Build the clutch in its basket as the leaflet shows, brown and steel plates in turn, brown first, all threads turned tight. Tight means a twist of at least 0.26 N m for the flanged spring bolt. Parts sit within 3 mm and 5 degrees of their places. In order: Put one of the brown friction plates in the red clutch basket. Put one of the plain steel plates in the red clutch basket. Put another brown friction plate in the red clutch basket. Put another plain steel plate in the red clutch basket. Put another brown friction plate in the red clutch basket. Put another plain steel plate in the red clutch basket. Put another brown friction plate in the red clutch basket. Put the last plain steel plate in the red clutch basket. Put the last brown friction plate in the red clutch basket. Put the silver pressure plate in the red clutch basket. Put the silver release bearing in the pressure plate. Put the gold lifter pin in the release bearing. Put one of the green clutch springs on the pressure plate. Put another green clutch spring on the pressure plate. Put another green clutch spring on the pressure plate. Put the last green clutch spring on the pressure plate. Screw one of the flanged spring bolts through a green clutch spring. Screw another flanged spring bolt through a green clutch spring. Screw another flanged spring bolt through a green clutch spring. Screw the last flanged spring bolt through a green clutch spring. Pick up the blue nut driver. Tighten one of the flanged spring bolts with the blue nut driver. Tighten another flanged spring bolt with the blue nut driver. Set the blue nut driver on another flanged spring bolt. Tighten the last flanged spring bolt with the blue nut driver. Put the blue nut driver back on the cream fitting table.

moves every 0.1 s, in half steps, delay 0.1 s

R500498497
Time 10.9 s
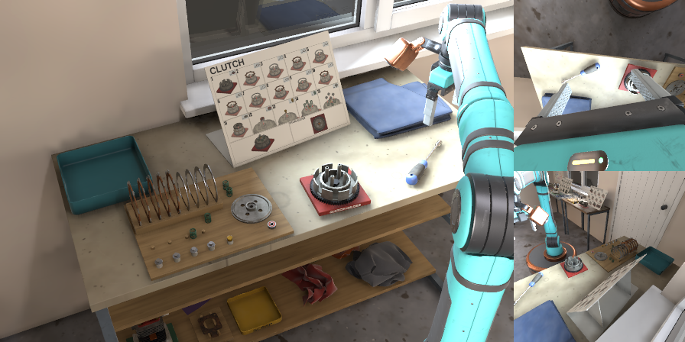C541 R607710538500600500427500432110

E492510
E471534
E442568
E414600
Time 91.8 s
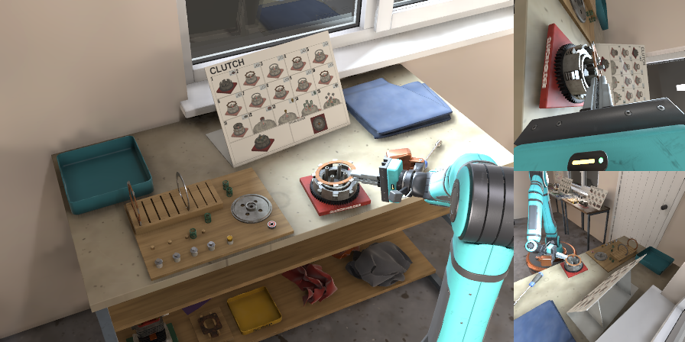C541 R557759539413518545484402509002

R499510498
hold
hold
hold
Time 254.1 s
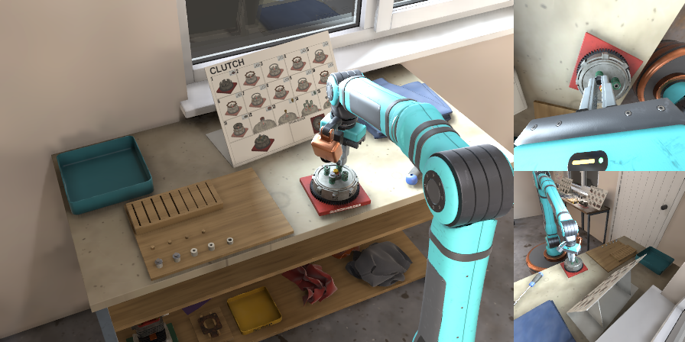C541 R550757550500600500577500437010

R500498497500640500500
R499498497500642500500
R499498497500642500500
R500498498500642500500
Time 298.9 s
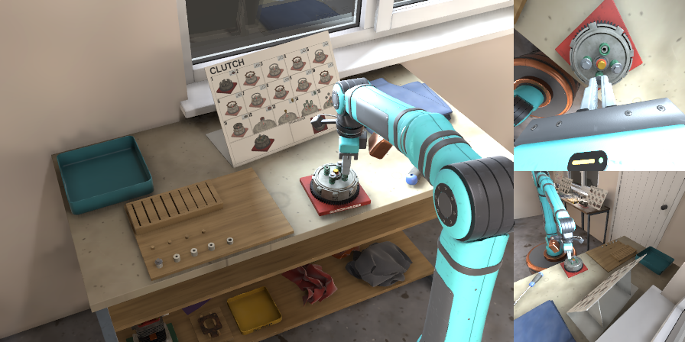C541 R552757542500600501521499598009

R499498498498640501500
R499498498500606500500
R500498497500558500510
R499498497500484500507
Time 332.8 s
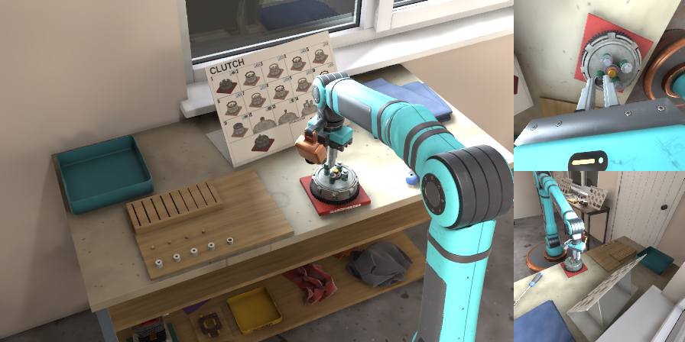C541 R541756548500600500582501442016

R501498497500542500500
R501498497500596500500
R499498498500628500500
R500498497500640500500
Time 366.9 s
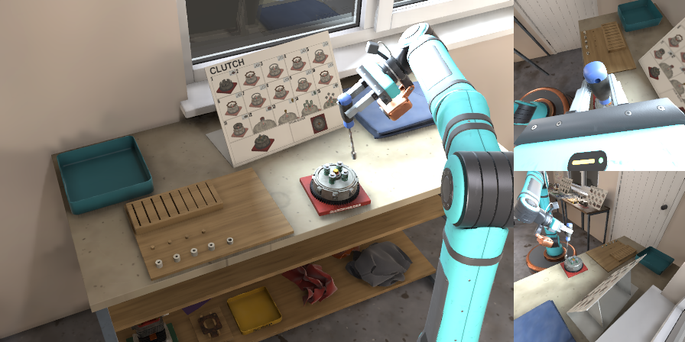C541 R545705540419553475467494594033

R473492486479514531500
R484512491488508519500
R493524496
R497524497
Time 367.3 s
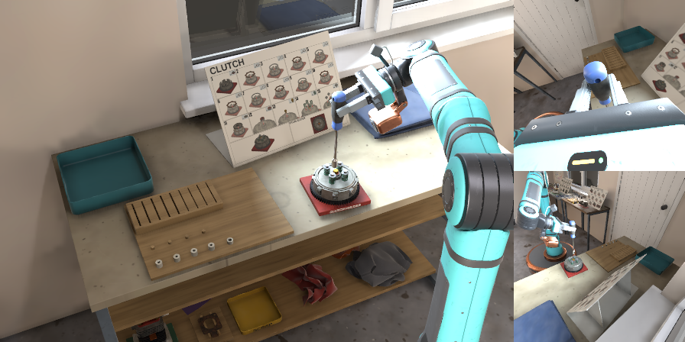C541 R541706538411538476474499596033

hold
hold
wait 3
R501500498
hold
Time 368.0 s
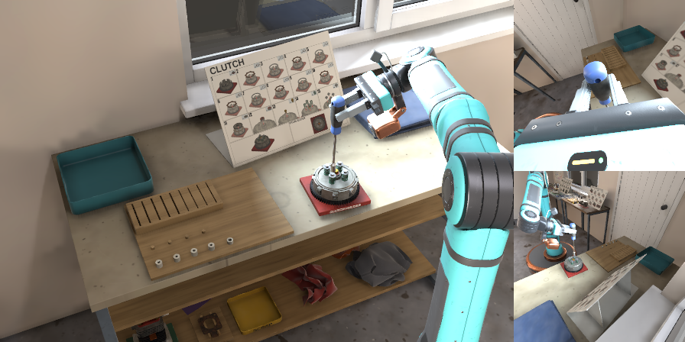C541 R541708538411538476474500596033

R499504496
R499506496
R499508496
R501508496
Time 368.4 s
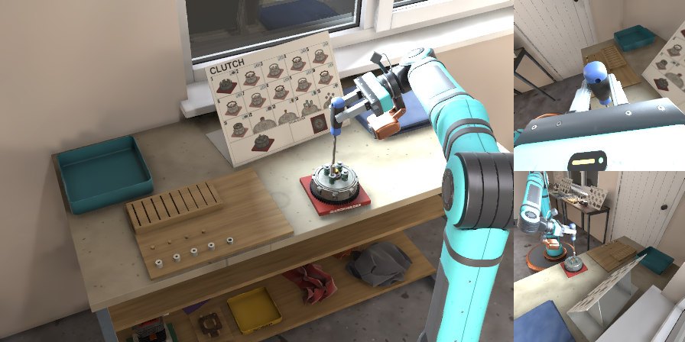C541 R541709538411538476474500596033

R501510496
R501508496
R499506498
R499504498
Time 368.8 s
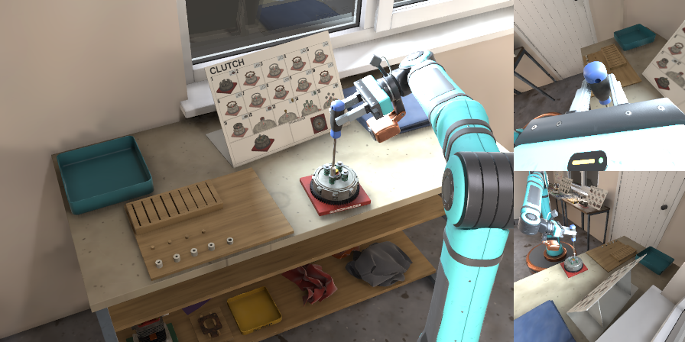C541 R541711538411538476474500596033

hold
hold
hold
R501498498500506500500
R501498498500512500500
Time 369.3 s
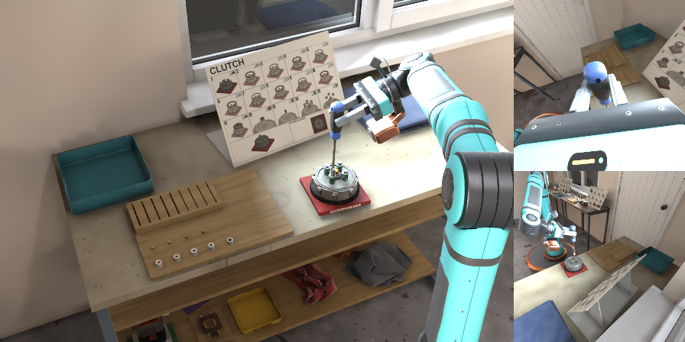C541 R541712538411538476474500596033

R501498498500524500500
R498498500500534500500
R500498500500542500500
R500498502500546500500
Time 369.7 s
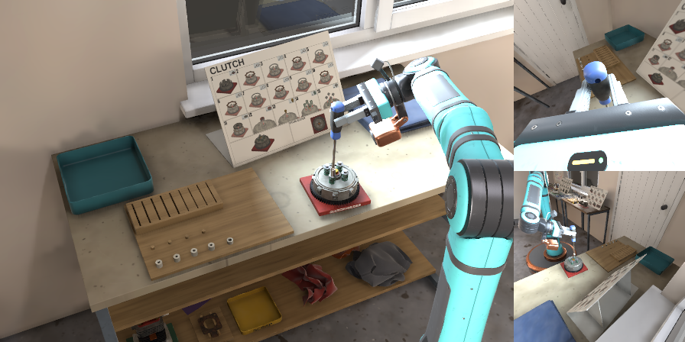C541 R541712538408538489488499599033

R500498502498548500500
R500498502498548500500
R500498500498548500500
R500498500498548500500
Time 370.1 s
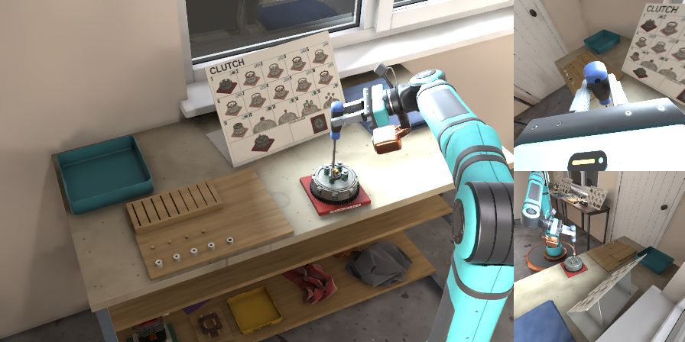C541 R541712539408537514515499599033

R500498500498548500500
R502498500496548499500
R502498499496550499500
R502498499496550500500
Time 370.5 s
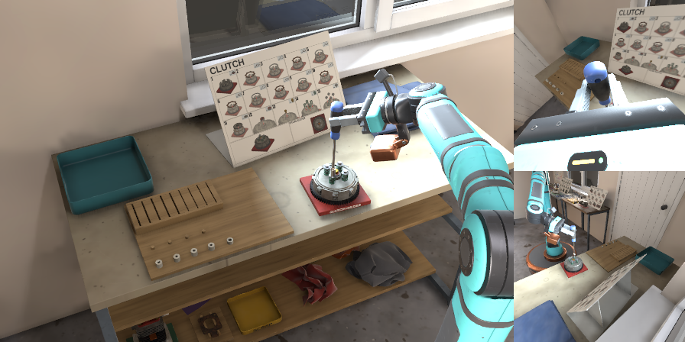C541 R541712540417537541544499590033

R502498499498548501500
R503498498498542501500
R503498498498532501500
R502498499497522502500
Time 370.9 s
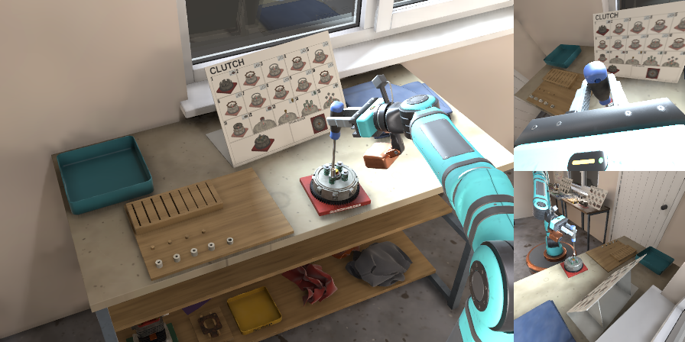C541 R542712540428537558562498578033

R502498499497516503500
R500498497497512500500
R500498497499512501500
R500498497499512501500
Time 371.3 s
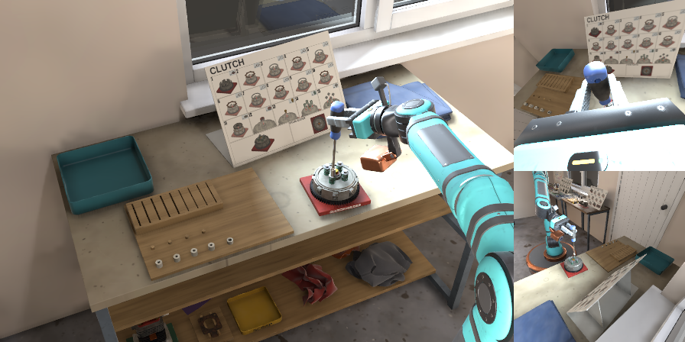C541 R542712540433537565569499572033

R500498497499512501500
R500498497497510500500
R500498497497510500500
R500498497497510500500
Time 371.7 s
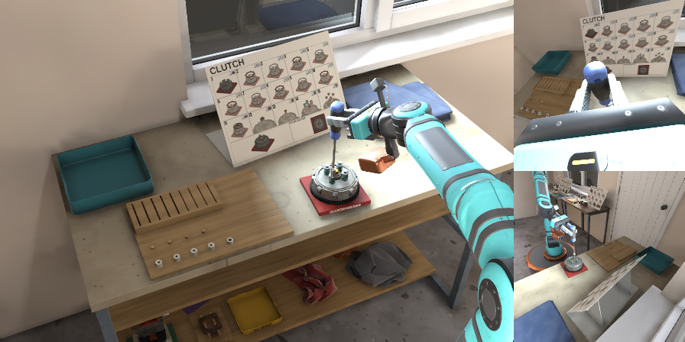C541 R542712540436537568573499569033

R500498497497510500500
R500498497499510501500
R500498497499510501500
R500498497497510500500
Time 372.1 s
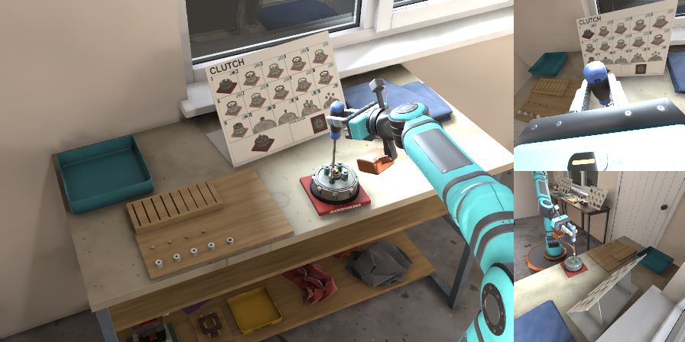C541 R542712540439537570575499566033

R498498499497512500500
R500498497499512502500
R501498498499512502500
R501498498499510502500
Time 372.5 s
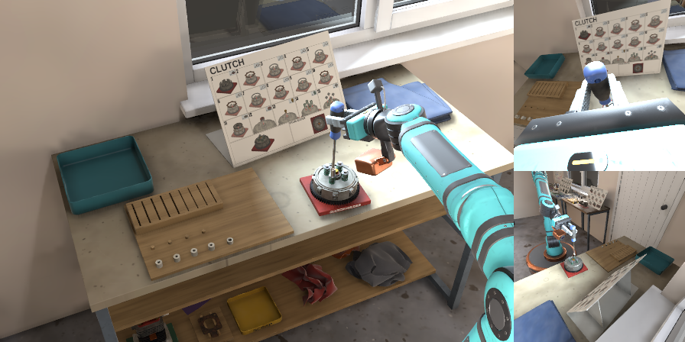C541 R542712541443537573578499562033

R501498498499516502500
R501498498499520502500
R501498498499520502500
R501498498499516502500
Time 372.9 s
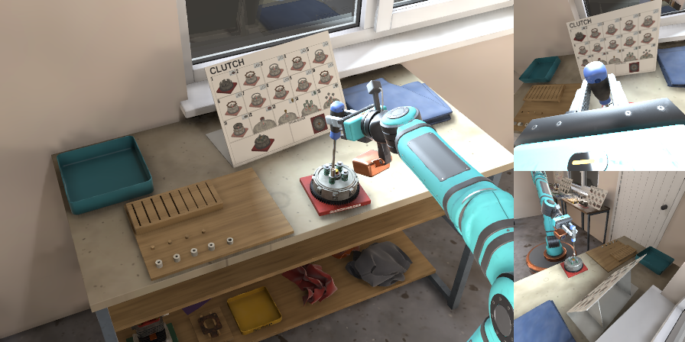C541 R542712541448537577583499556033

R499498497499512502500
R499498497499510502500
R501498498499510502500
R501498498499510502500
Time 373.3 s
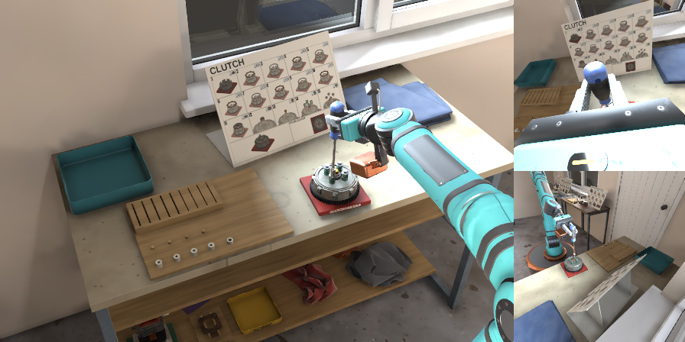C541 R542712541453537580586499552033

R501498498499510502500
hold
R499498497499508502500
hold
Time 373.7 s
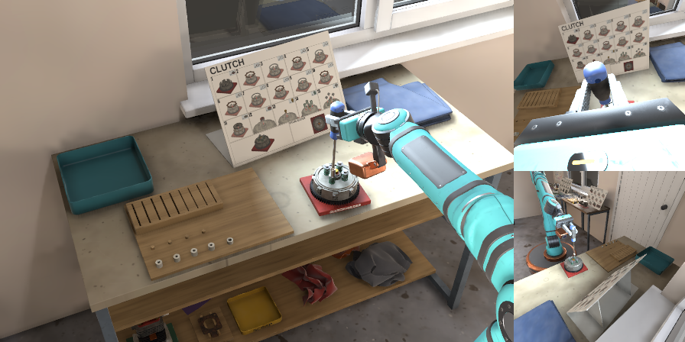C541 R542712541455537581587499549033

hold
R501498498499506502500
hold
hold
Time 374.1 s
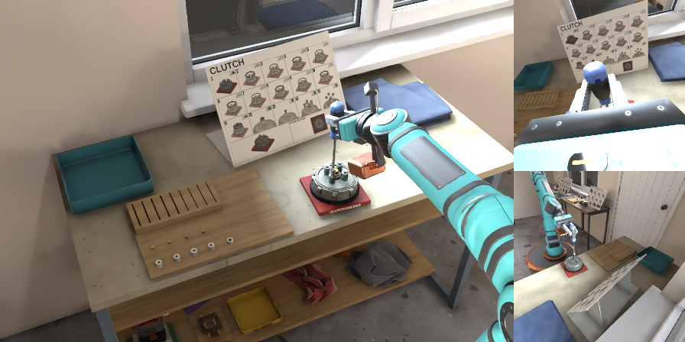C541 R542712541456538582588499547033

hold
hold
R499496497501502503500
R499494497501498503500
R499488497499496502500
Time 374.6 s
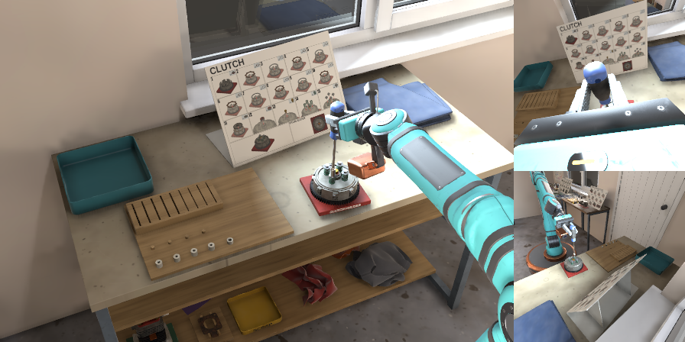C541 R542712541457537582588499547033

R499480497499494502500
R499474497499494502500
R501472498
hold
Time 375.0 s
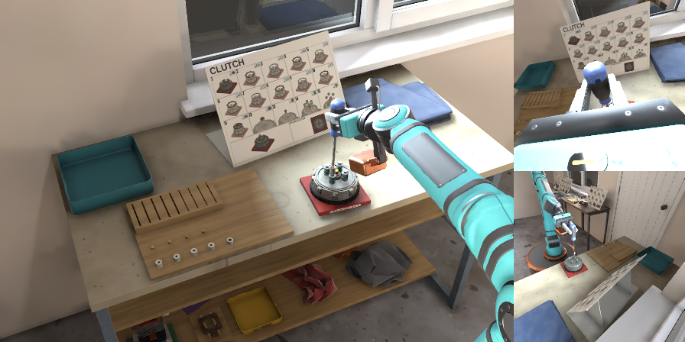C541 R542709541454538580587500550033

R500490500
hold
hold
hold
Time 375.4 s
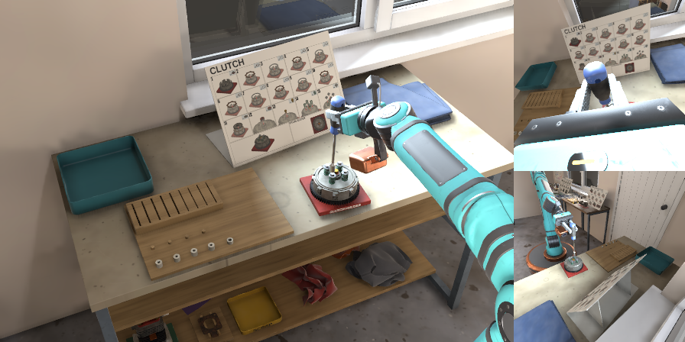C541 R542708541454538580587500550033

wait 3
R503498499
hold
hold
R502498497
hold
hold
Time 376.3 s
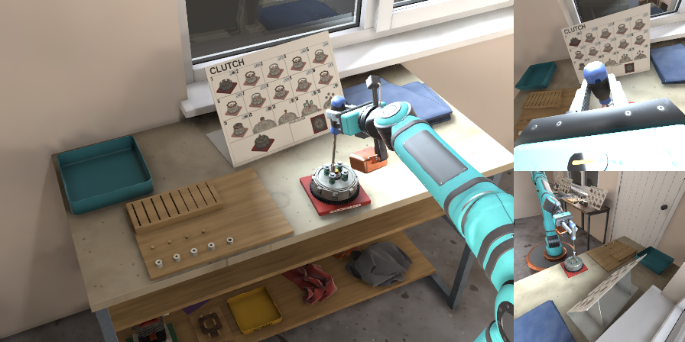C541 R542708541454538580587500550033

R502498501502492501500
R503498506500482500500
R505498512500464500500
R508496517500450500500
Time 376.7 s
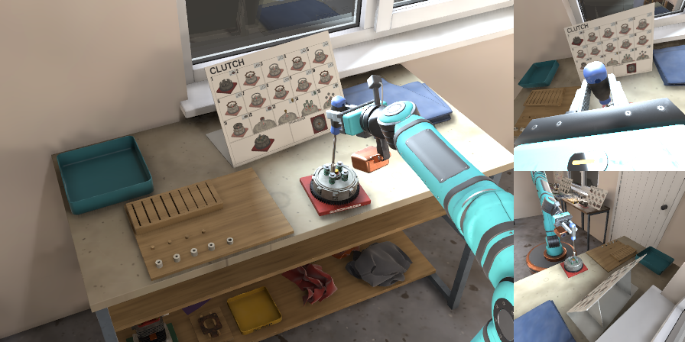C541 R543708542447538576582500557033

R511496520502440501500
R512494520502434501500
R511494520501430501500
R514494520501428502500
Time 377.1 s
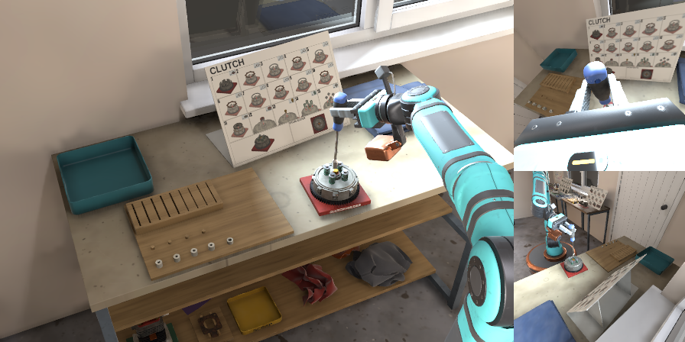C541 R544708545424538552556500583033

R514496520503428501500
R515498519501430502500
R513500516500434500500
R513502515500442500500
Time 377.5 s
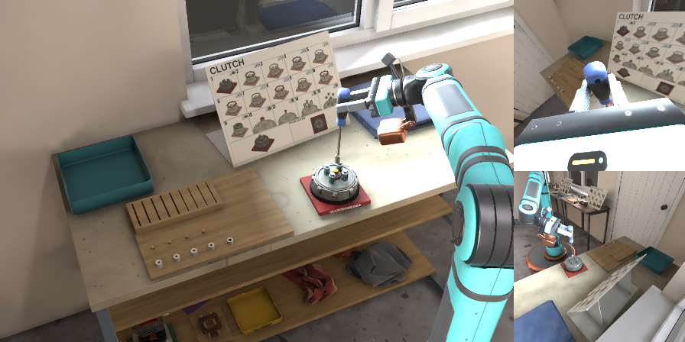C541 R546708548410538523524500597033

R508504509500458500500
R504504504500474502500
hold
R500500498
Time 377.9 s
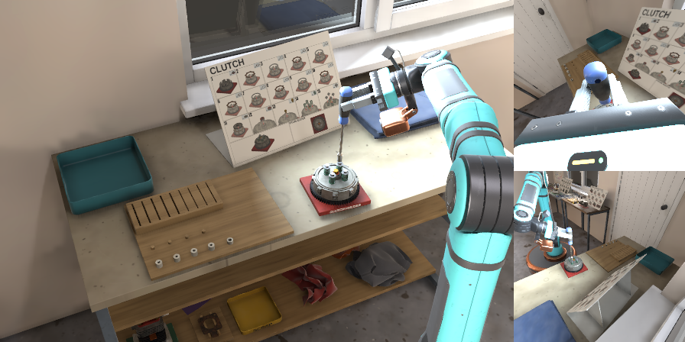C541 R547709550407537501501500600033

R500500498500498500500
hold
hold
hold
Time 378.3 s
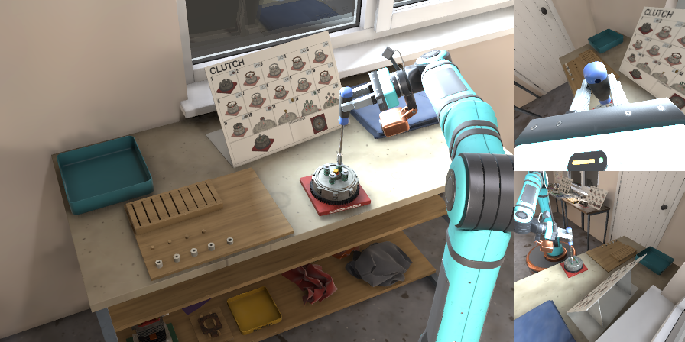C541 R547709550407537500500500600033

hold
hold
R498496496
hold
hold
R500496496
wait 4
R502498498
R502500498
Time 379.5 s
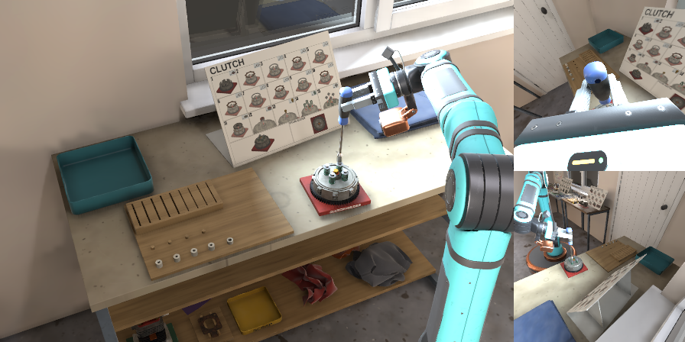C541 R547709550407537500500500600033

R504500498
hold
hold
R500498496
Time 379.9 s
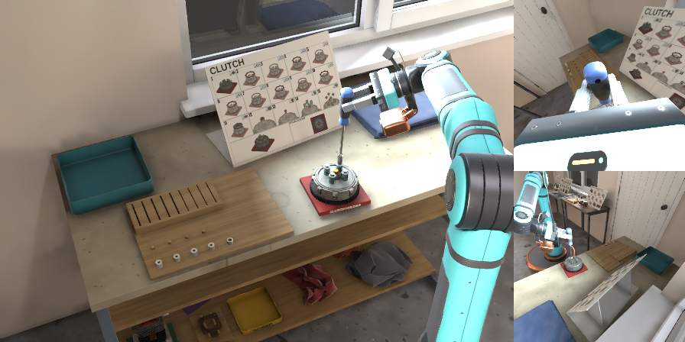C541 R548709550407537500500500600033

R500500498
R500502498
R500506498
R500508496
R500508496
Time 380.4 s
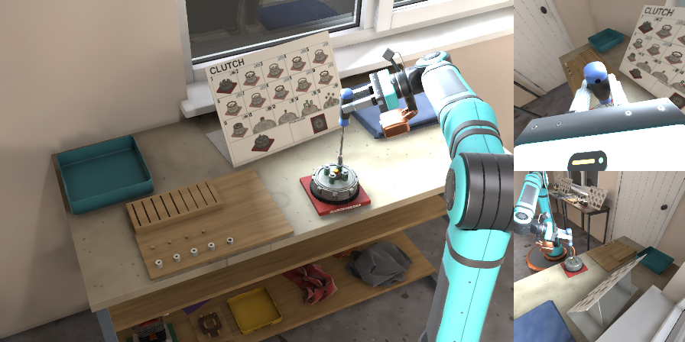C541 R548710551407537500500500600033

hold
R500502496
hold
hold
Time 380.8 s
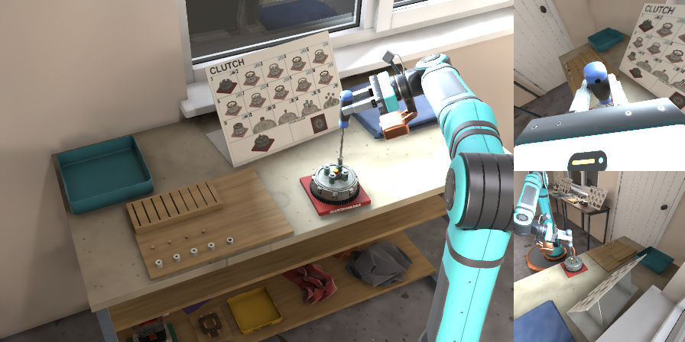C541 R548712550407537500500500600033

hold
R500498498500506500500
R500498498500512500500
R500498500500524500500
R500498500500532500500
R500498500500540500500
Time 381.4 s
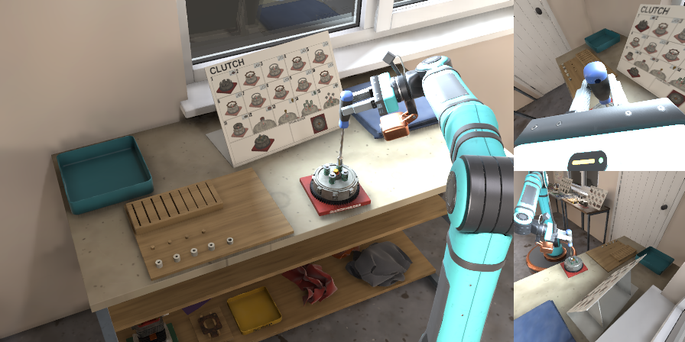C541 R548712550407537505506500600033

R500498500500544500500
R500498500498546500500
R502498500498548500500
R502498499498548499500
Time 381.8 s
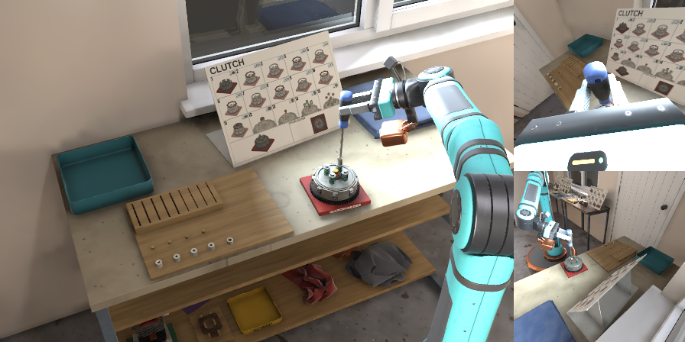C541 R548712551412537530532499595033

R504498499497548499500
R504498498497548499500
R504498500496548502500
R503498498498546501500
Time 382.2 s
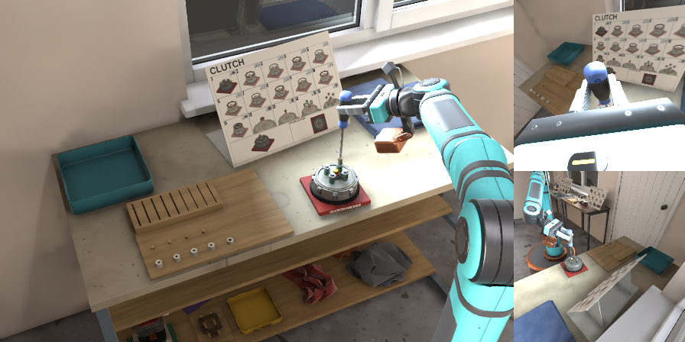C541 R548712552423537553556499583033

R506498498497542502500
R503498497498538501500
R506498497497532503500
R503498497497524500500
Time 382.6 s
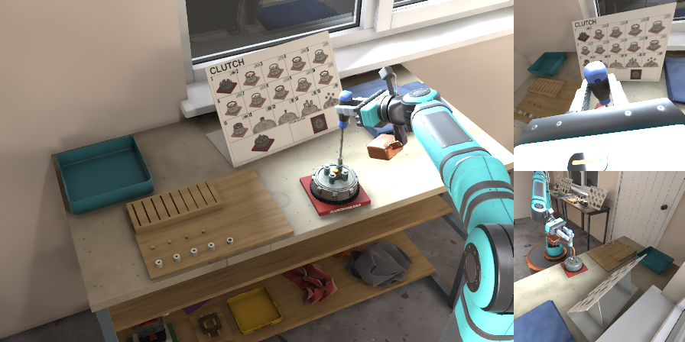C541 R548712552436537567572499569033

R503498497496518502500
R503498497497514500500
R503498497499512502500
R502498497499510502500
